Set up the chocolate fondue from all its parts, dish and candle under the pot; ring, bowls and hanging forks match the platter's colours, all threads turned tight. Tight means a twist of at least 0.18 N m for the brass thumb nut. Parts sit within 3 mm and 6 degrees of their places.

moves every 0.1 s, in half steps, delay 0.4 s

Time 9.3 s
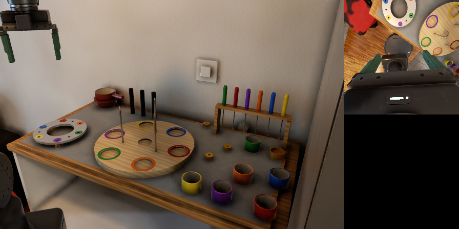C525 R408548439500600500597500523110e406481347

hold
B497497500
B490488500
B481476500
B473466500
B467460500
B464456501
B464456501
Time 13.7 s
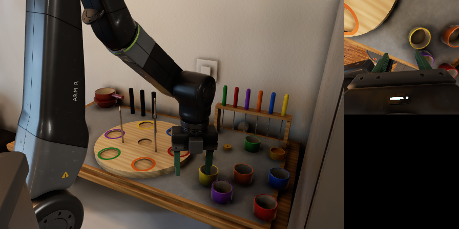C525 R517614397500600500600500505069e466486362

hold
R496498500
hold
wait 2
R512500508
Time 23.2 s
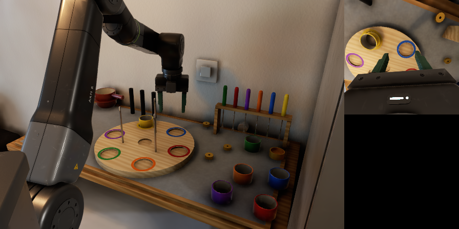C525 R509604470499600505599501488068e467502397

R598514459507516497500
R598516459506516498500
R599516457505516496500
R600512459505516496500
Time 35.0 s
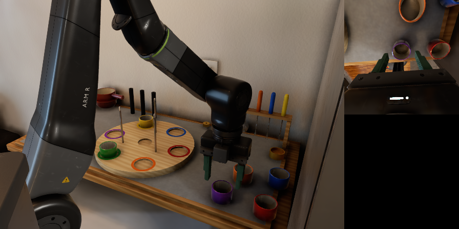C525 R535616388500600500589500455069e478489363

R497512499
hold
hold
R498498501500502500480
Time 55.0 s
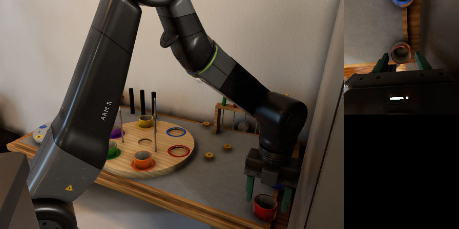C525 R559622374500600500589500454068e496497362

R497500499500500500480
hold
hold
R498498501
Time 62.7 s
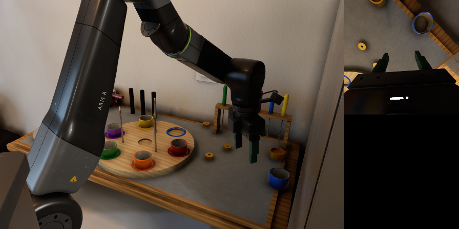C525 R560610409512599503523500403068e489497373

R513502490499506498500
R503500497499502498500
hold
hold
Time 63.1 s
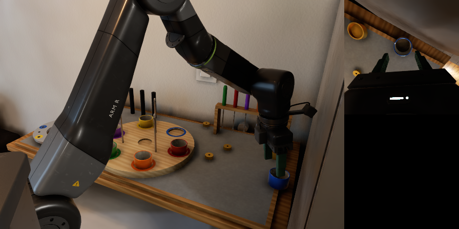C525 R575613401516599501507500400068e496500372

hold
hold
R498498501
hold
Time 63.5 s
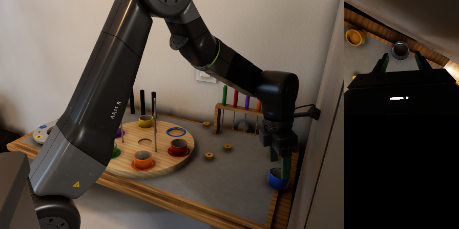C525 R576614401517598501505500400068e496501372

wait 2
R498508501
R499520503
R503532501
R504538500
R504534500
R502524499
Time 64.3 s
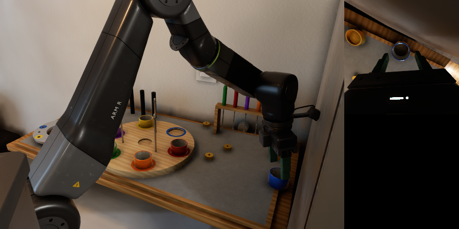C525 R576616401517598501505500400068e497501373

R499510498
hold
hold
hold
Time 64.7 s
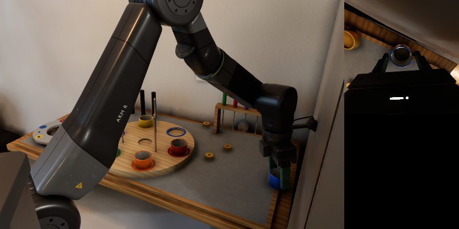C525 R577623401517599501505500400068e501504375

R500500500500500500481
hold
R497498499
hold
hold
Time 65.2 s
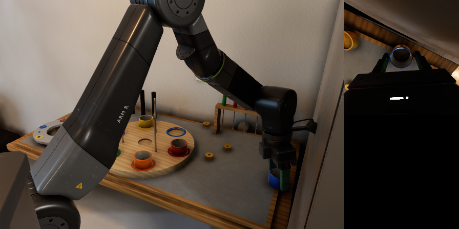C525 R577623401517598501505500400068e501505376

hold
R497484499
R494470500
R485468510500502500500
R475474523500506500500
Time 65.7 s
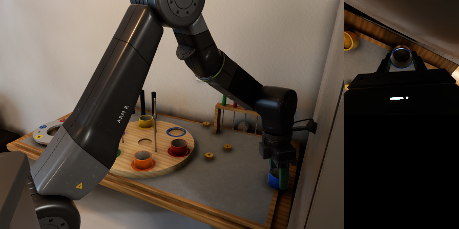C525 R577623401517599501505500400052e501505376

R455480544500510500500
R435484560500514500500
R425490570500516500500
R423494571500516500500
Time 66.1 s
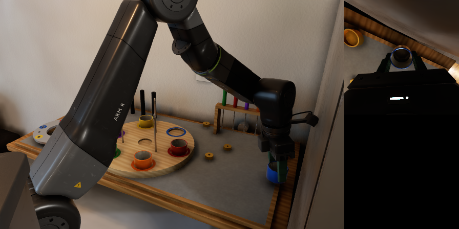C525 R575618403517599501504500400052e499503375

R425494570502516499500
R425494570502516499500
R423494571501516502500
R425494570501516502500
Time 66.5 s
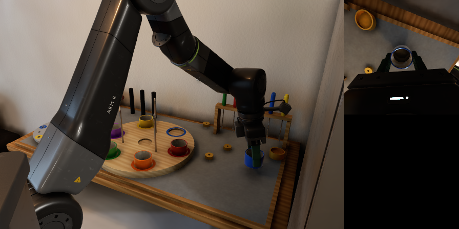C525 R561616417517598498493500400052e490500379

R425494570500516500500
R425494570500516500500
R425494570501516502500
R425494570501516502500
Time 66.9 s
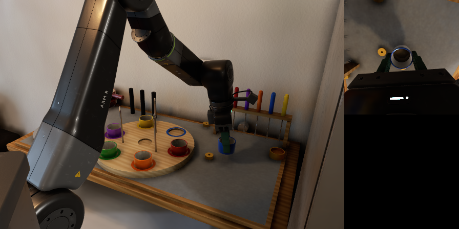C525 R542614435517598496479500402052e479499387

R425492570502516499500
R424492569502514499500
R431494564500514500500
R440498556500514500500
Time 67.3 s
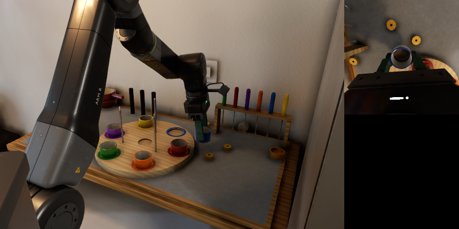C525 R527613449516599494468499405052e473500393

R460508535501508502500
R479514517503504501500
R493512503
R497504499500500500500
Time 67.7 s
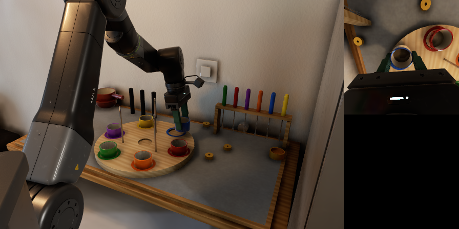C525 R511612464516598492457500410052e465503400

hold
hold
hold
hold
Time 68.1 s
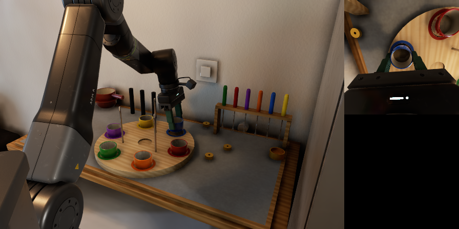C525 R507615468515599492454500411052e463506404

R499496496
R500496494
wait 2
R497498499
hold
R497502499
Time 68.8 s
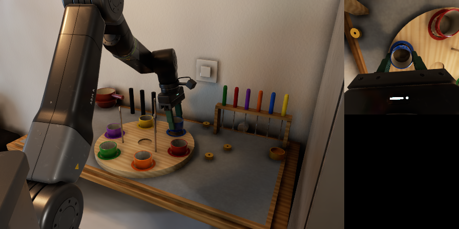C525 R508615468515599492454500411052e463506404

R497510499501500502500
R497514499501500504500
R499512498
R499510498
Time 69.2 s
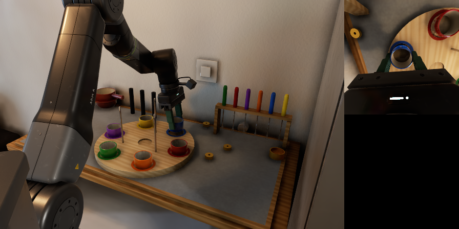C525 R507615468515599492454500411052e463506404

R499510498
R499506498
R497502499
hold
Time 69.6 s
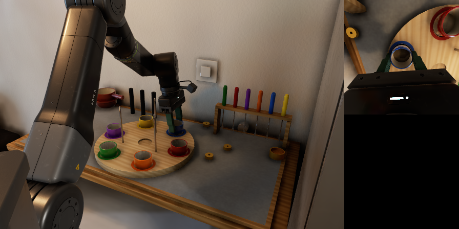C525 R507618468513599493454500411052e464507405

hold
R497502499500500500510
hold
hold
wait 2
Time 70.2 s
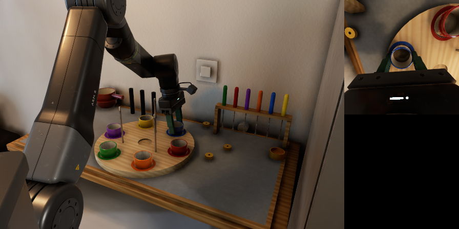C525 R507619468514599493454500411052e464508406

hold
R499482496
R499468496
R500454496
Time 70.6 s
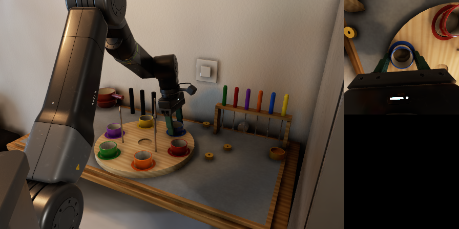C525 R507620468513599493454500411062e464508406

R505450496500496500500
R525462488500484500500
R551478478501472502500
R574490469501460504500
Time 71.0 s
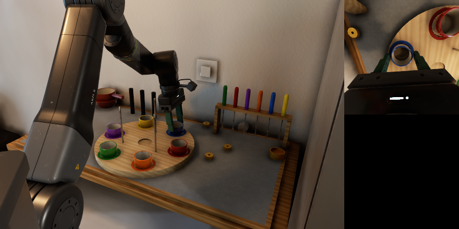C525 R507615468513599493454500411062e464506404

R585498465502452506500
R588504461502448506500
R590508460500448504500
R590508460500448504500
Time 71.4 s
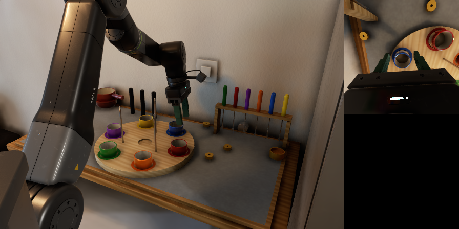C525 R518608464513599496474500404062e468503399

R590508460500448504500
R587510459500448504500
R587512459499448503500
R590510460497448503500
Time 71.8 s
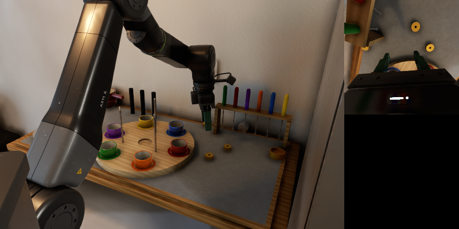C525 R538610456509600501513500401062e479505396

R587510459497448503500
R588510461497448503500
R587508459497450503500
R583508461497452503500
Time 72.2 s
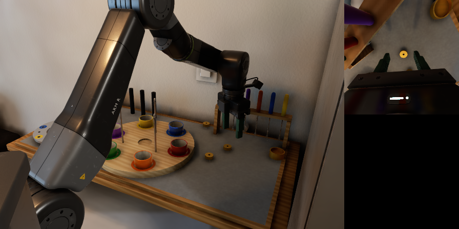C525 R559613447505600503551500414062e492510394

R576506464496456501500
R554504474498468501500
R533500485498480501500
R514498492499490498500
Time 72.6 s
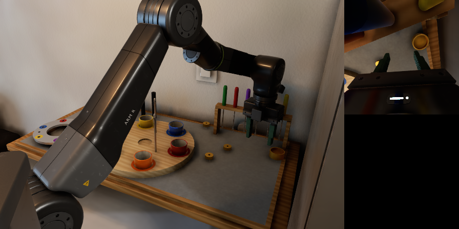C525 R576615440501600502577501436062e502516393

hold
hold
hold
hold
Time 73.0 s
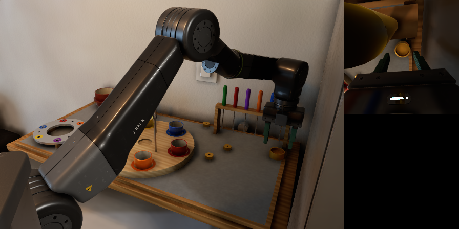C525 R587616435499600500589501454062e511523392

hold
hold
R498498501
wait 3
R497506499500500500497
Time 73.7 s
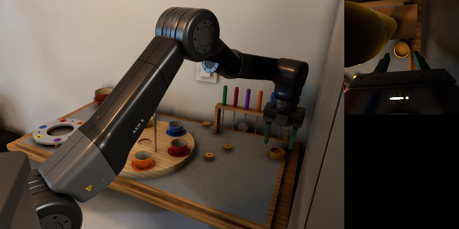C525 R587616435500600500589500454062e511523392

R499516498
R499528498
R499534498
R497530499
R497520499
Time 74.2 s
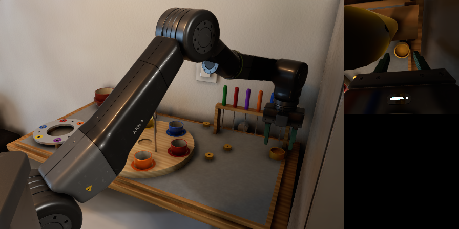C525 R587617435500600500589500454062e511524393

R497508499
hold
hold
R499498498
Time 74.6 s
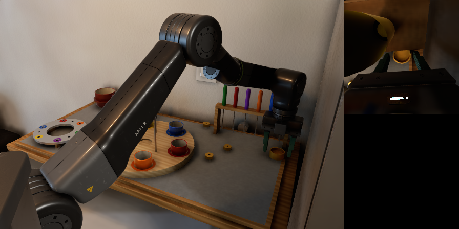C525 R587624435500600500589500454059e513527394

hold
hold
hold
R497498499500500500482
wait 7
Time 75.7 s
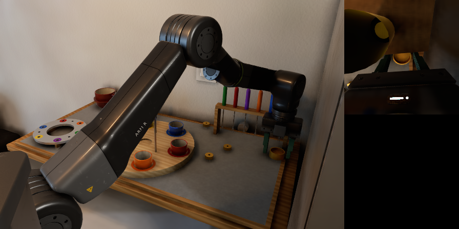C525 R587625435500600500589500454059e513527394

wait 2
R495484498
R485470500
R459458505500496500500
R431454510500494500500
R412458511500494500500
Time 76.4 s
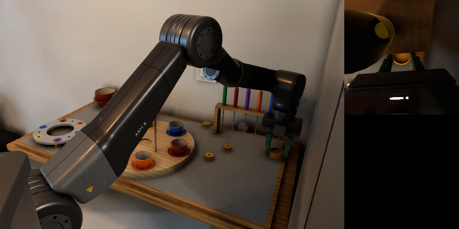C525 R587625435500600500589500454045e513526394

R404470512500494500500
R402478513500494500500
R402482513500494500500
R400484513501492502500
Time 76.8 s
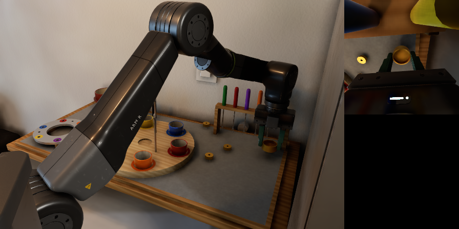C525 R576616437500600500590500457045e503515392

R400486513501492502500
R399488512500494500500
R399490512500494500500
R400490513498492501500
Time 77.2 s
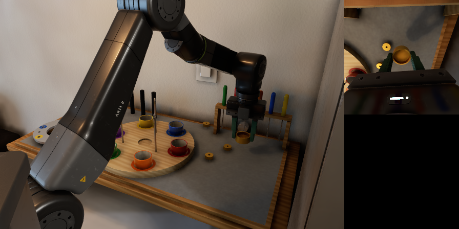C525 R557612440501600500592499461045e492507390

R400488513501492502500
R400490513501494502500
R399490512500494500500
R400494513500492500500
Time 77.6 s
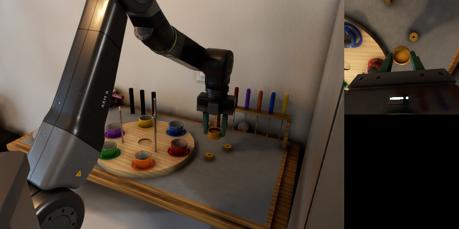C525 R532609443501600500594500467045e476498388

R400496513501492502500
R400500513501494502500
R402506513500494500500
R412520511500494500500
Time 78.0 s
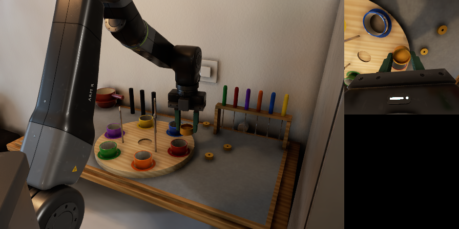C525 R513608446501600500596500471045e467495385

R428532509501494502500
R457536504
R481530501
R495516498
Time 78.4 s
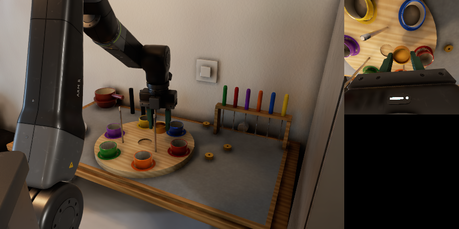C525 R490608449501600500597500476045e457492384

R499504498
hold
hold
hold
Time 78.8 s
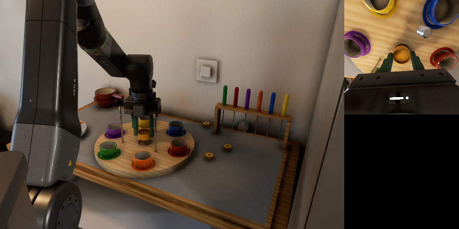C525 R480616451500600500598500479045e454494388

hold
R501498497
hold
hold
R499498496
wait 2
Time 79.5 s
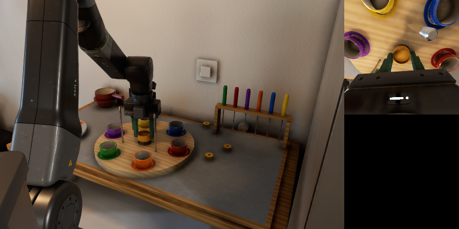C525 R480617451500600500598500479045e454494389

R500504496497500499500
R500512496
R500514496497500499500
R499512496
R499510498
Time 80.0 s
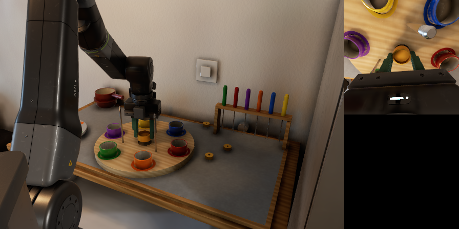C525 R480617451500600500598500479045e454494388

R499508498
R499504498
R499502498
hold
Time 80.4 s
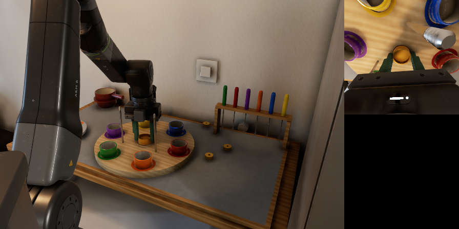C525 R480620450500600498598499479045e454496391

R499502498500500500500
R499502498500500500510
hold
hold
R499502498
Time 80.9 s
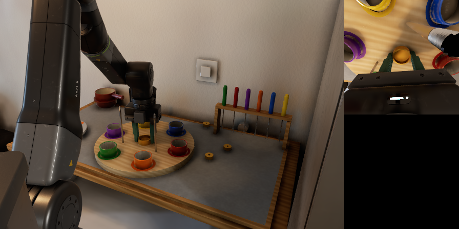C525 R480621450500600499598500479045e454496391

hold
hold
R499482498
R504460499
R521436505502502499500
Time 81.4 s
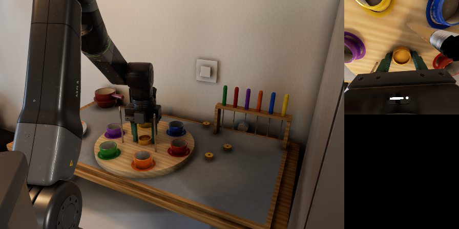C525 R480621450500600498598500479055e454496392

R539420513504504499500
R559418518504506500500
R572424523506508500500
R579432527506510498500
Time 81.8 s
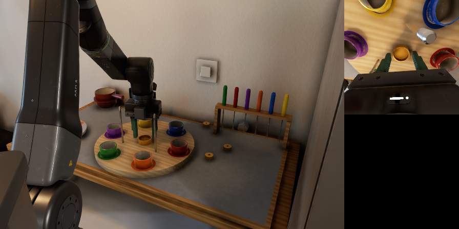C525 R482613451500600499598499478055e454494387

R582438528506510498500
R586442528507510497500
R589446530507510497500
R589450530507510497500
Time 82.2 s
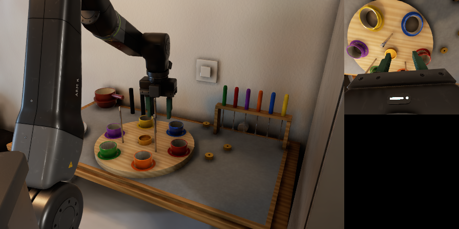C525 R498596456501600503596500473055e459492383

R592454531507510497500
R593458530507510497500
R596462531507510495500
R596470531507510495500
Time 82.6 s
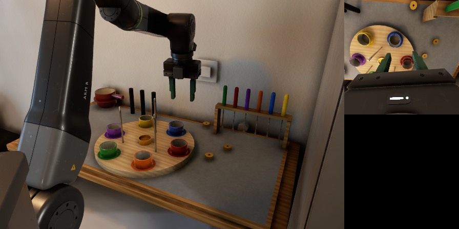C525 R515585463502600508594500466055e465494385

R589480530507510497500
R569488522506508498500
R544494513503504497500
R519496505503502497500
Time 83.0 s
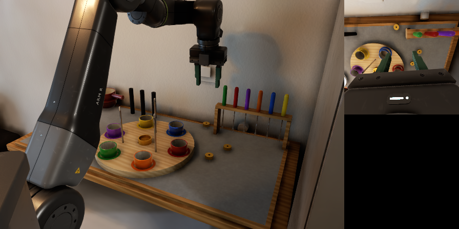C525 R537577470505599512591500459055e474500391

hold
hold
hold
R497498497500500500474
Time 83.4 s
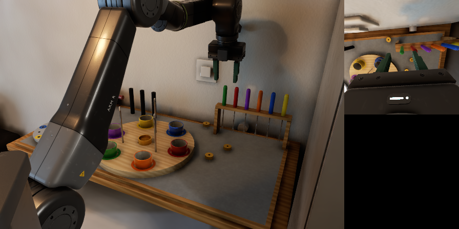C525 R550575475507599515589500455055e483507397

hold
hold
hold
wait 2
R499500498
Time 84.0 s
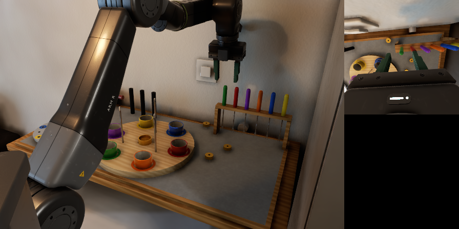C525 R550575475508598516589500454055e483507397

R499506498
R499516496
R499530496
R499538498
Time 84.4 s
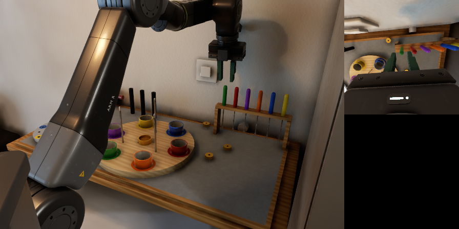C525 R550575475508598516589500454029e483507397

R497534499
R497520497
R499508496
hold
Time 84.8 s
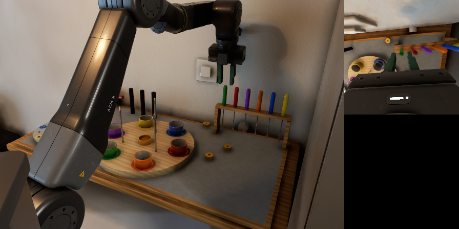C525 R550579475508598516589500454029e484508398

hold
hold
R497498497500500500479
hold
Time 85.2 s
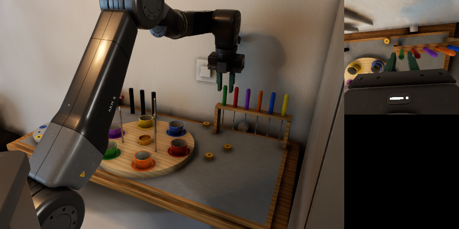C525 R550585475508598516589500454029e484509398

hold
R499496498
hold
hold
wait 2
